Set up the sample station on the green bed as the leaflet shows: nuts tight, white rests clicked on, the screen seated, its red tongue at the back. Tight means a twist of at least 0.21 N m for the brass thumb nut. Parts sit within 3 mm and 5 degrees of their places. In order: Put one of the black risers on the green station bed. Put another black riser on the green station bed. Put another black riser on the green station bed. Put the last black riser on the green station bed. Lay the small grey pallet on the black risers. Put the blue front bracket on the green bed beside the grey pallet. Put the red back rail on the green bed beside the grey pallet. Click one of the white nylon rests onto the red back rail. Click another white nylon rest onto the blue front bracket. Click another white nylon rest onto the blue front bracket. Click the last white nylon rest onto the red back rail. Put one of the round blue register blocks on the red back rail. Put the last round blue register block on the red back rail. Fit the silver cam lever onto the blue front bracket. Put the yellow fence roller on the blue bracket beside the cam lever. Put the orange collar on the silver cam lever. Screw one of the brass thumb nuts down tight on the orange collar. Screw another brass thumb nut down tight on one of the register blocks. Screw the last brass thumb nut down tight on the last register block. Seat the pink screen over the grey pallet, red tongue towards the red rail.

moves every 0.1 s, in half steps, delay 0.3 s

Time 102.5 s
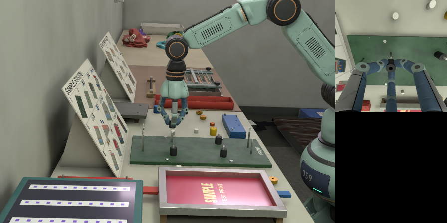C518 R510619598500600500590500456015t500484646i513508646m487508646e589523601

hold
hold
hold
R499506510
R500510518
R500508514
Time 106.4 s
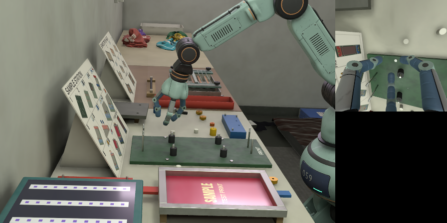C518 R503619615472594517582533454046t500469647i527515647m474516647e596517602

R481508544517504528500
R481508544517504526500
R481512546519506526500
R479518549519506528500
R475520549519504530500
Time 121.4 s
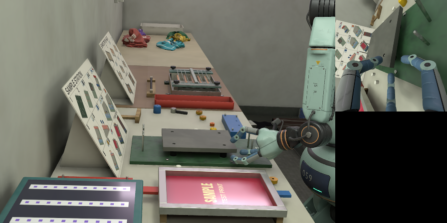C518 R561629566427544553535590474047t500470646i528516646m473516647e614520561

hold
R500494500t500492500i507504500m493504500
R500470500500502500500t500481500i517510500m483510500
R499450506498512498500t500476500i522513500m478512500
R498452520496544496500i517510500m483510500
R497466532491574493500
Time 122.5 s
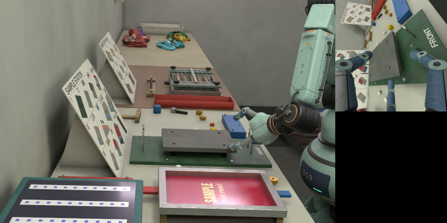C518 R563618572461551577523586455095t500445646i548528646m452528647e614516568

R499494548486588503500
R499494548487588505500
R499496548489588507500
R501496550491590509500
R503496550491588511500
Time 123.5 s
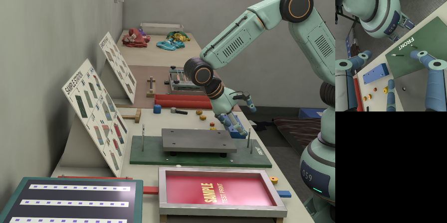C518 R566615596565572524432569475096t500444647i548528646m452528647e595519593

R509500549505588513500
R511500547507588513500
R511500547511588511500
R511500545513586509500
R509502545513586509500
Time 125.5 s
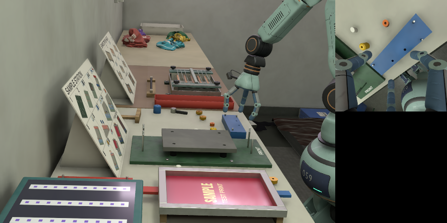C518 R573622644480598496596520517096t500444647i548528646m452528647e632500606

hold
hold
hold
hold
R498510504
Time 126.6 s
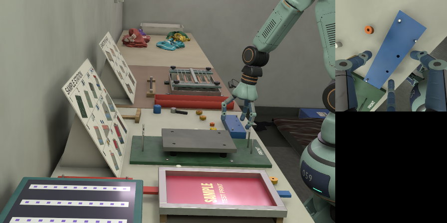C518 R573632647483598499598517503096t500444647i548528646m452528647e624502611

Rt500504500i495497500m504498500
Rt500504500m504498500
Rt500499500i496497500m504498500
Ri496498500m504498500
Ri496498500m504498500
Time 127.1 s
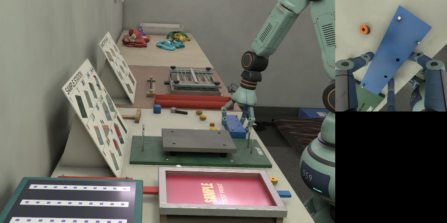C518 R573636647483598499598517503082t500450647i541524646m458524647e620503613

Ri496498500m504497500
Ri496497500m504497500
Ri496497500m504497500
Ri496497500m504497500
Ri496497500m505497500
Ri496497500
Ri496497500m505497500
Ri496497500m505496500
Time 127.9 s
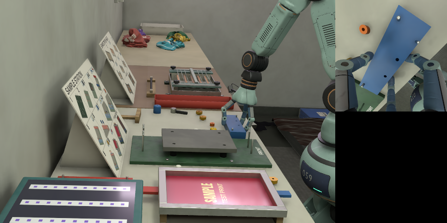C518 R573636647483598499598517503073t500448647i535521647m464521647e620503613

Ri496496500
Rt500501500i496496499m505496499
Rt500501500i495496499m505496499
Rt500501500m505496499
Rt500501500i500499500m501498500
Rt500512499i488492496m512492495
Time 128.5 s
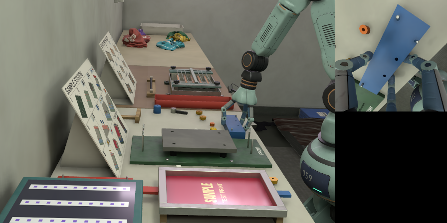C518 R573636647483599499598517503067t500446647i530519647m470519647e620503613

Rt500523497i477485489m524485488
Rt500531494i469480483m532480482
Ri475482485m525481485
Rt500532493i481482487m518481487
R500494500i488483490m512482490
R498462500i490483491m511482491
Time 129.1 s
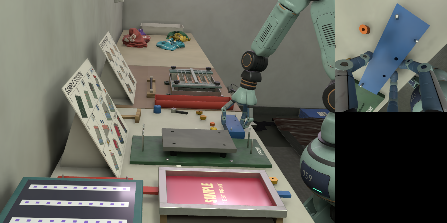C518 R573636647483599499598517503045t500447646i512516641m489516641e620503613

R498424500
R500404500
R502408500
R500444500
R500480500
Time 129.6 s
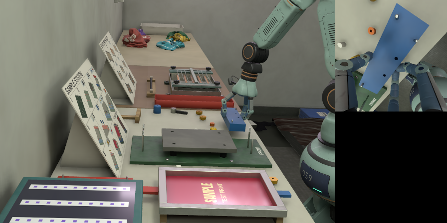C518 R573625647483598499598517503042t500448646i507516640m494516641e626501609

hold
hold
hold
B501502499
B503505497
B506509494
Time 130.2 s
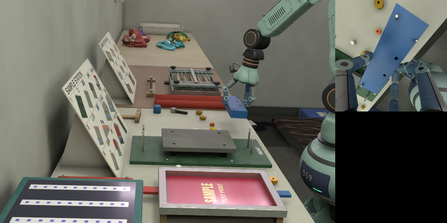C518 R573615647483599499598517503042t500448646i507516640m494516641e635499604

B509514492
B511517490
B514520488
B516523486
B517526484
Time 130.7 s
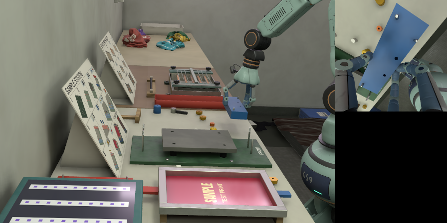C518 R573616643483599500599517501042t500448646i507516640m494516641e634499600

R500498498 B519529482
B521531481
B522533480
B523535479
B524537477
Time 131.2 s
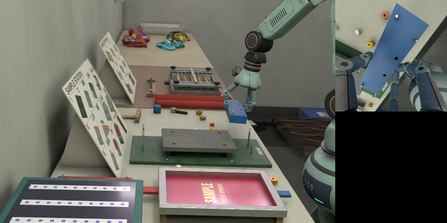C518 R571616631483599501598517495042t500448646i507516640m494516641e630499585

B525537477
B526538477
B526538477
B526538477
B525537477
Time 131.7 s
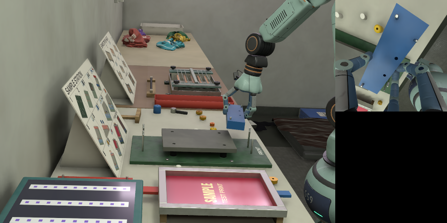C518 R569616614483599502598517487042t500448646i507516640m494516641e624499564

B524536478
B523535478
B522533479
B521531481
B519529483
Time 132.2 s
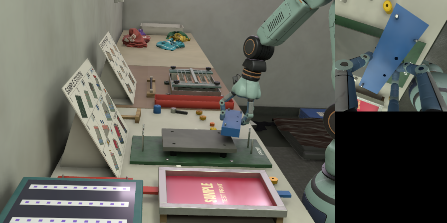C518 R564616597483599504596517479042t500448646i507516640m494516641e614499542

B518526484
B516523486
B513520488
B511517489
B509513492
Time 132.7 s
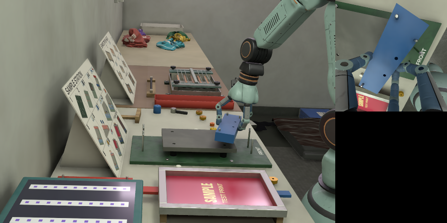C518 R559616583484599505595517472042t500448646i507516640m494516641e606499525

Rm510481489 B506510494
B503506497
hold
hold
hold
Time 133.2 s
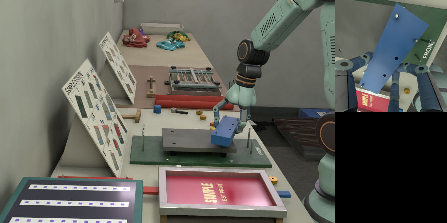C518 R557616577484599505594517469042t500448646i507516640m494516641e600499516

hold
hold
R511486507500494500500
R524474516500486500500
R537474524500480500500
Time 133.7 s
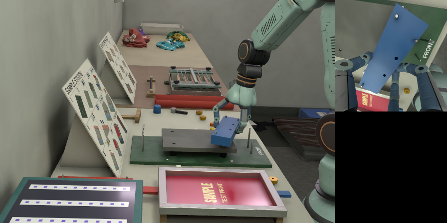C518 R557616577484599505594517469042t500448646i507516640m494516641e600499516

R545480529498474500500
R550486535498472500500
R550490535500472500500
R543496528500476500500
R532502521500482500500
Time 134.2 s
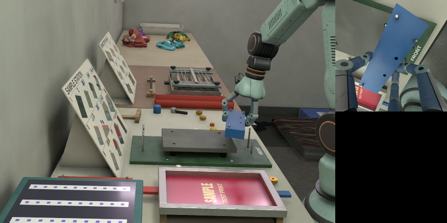C518 R565611583483599502598517486042t500448646i507516640m494516641e601499515

R517510512500490500500
R506514503
hold
R500500498
R500498500
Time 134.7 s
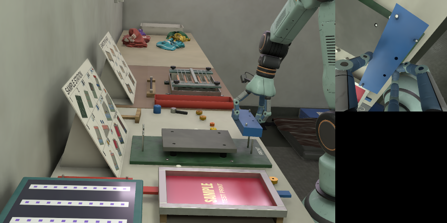C518 R574612589483599499599517502042t500448646i507516640m494516641e600500520

hold
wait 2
R502500500502500496500
R506504501503498492500
hold
R502500500502500498500
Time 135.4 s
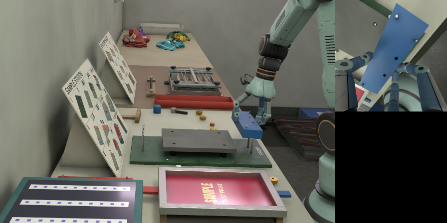C518 R574613588483599499599517502042t500448646i507516640m494516641e600500521

hold
hold
hold
R500502500
R502506500
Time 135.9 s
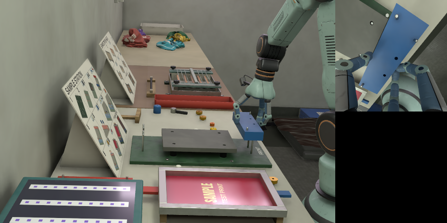C518 R575614589488599500599512503042t500448646i507516640m494516641e599500521

R502508500498500500500
R500510498
R500512500
R502510500m510482490
R502508500
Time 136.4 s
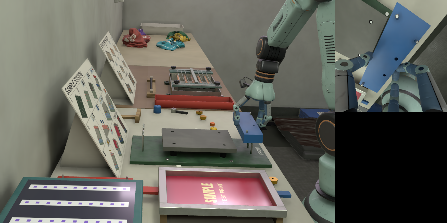C518 R575615588488599500599512503042t500448646i507516640m494516641e599500522

R500508500
R500510500
R500510498
R502508498
R502504500
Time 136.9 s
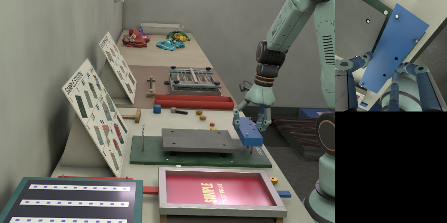C518 R575619588488599500599512503042t500448646i507516640m494516641e598500524

hold
R500498500
R500498500
hold
R500510500
R500530500
R500544500
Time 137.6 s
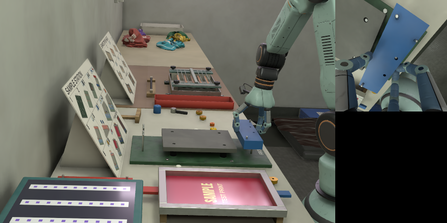C518 R575621588488599500599512503042t500448646i507516640m494516641e597501526

R500546500t500530494i490485491m510484490
R500536500t500515498i495493496m505493496
R500522500t500499500i501500500m499500500
R500508500t500497500i502501500m498501500
Rt500495500i504502500m496501500
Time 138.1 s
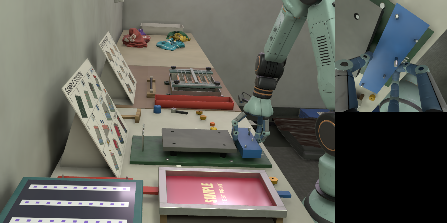C518 R575629589488599499599512503042t500448646i507516640m494516641e595503532

Rt500489500i521508504m479508504
Rt500487500i537517505m461515505
Rt500491500i534509505m462511504
Rt500491500i521503502m477504502
Rt500491499m492499500
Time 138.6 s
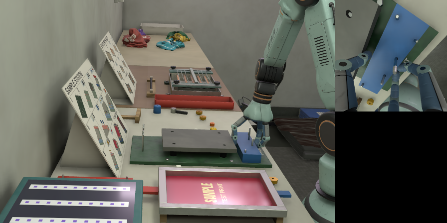C518 R575632589488599500599512503052t500443646i512519641m489519641e594503535

Rt500490499
Rt500489498i501499500m500499500
Rt500488498
Rt500490499i500499501m501498501
Rt500504500
Rt500506499m502499500
Rt500506500
Rt500505500
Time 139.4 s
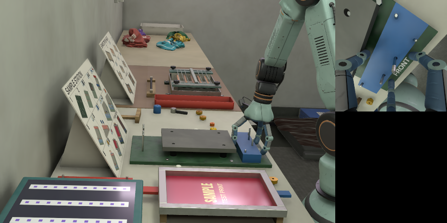C518 R576632589487599500599513503094t500440647i545526646m454527646e594503535

Rt500501500i497498499m503498500
Rt500506500i490494499m509494500
Rt500512499i484491498m516491498
Rt500502500i503502500m497502500
Rt500501500
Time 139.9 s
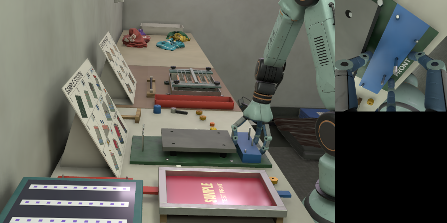C518 R575632589488599500599512503088t500446647i544526647m456526646e594503535

Ri512506501m488506501
Ri505503500m495503500
R502498500t500502500m498501500
R504494500t500503500
R504490500
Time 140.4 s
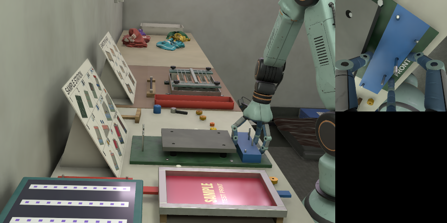C518 R575632589488599500599512503086t500447647i543525647m457525647e594503535

R506484499
R508476499t500504499
R510468501t500505499
R506474501t500501500
Rt500499500
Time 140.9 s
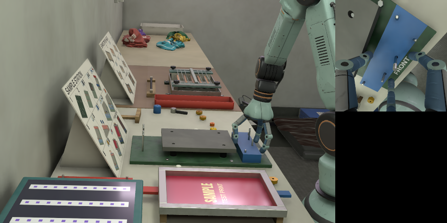C518 R576630588488599500599512503089t500446647i545526647m455526647e595503533

hold
Rt500499500
R500498500t500498500
R500482500t500495500i504502500m496502500
R500456500
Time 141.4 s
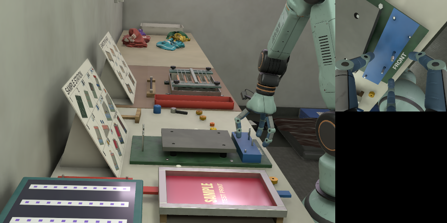C518 R577626588488599500599512503086t500450646i545526647m455526647e596501529

R493438495500492500500
R483432488500480500500
R461450472500458500500
R437482455498430500500
R421500440498414500500
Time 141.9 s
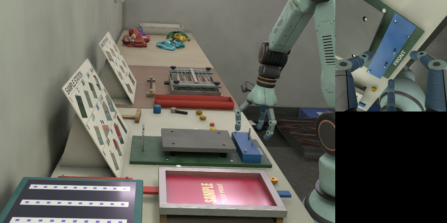C518 R577617588487599500599513505095t500445646i548528647m452528647e599500523

R418506432498410502500
R420506428498410502500
R420506428496410502500
R420506426496412502500
R419506424496412502500
